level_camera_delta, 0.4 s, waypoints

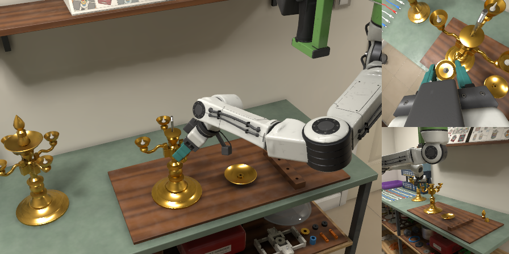R -54 780 1085, -56 79 25, 40 0 91, 48. Base. Camera 1035, -2 54 84, 100 4 0

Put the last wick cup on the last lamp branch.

R500500500500500500512 B500500500
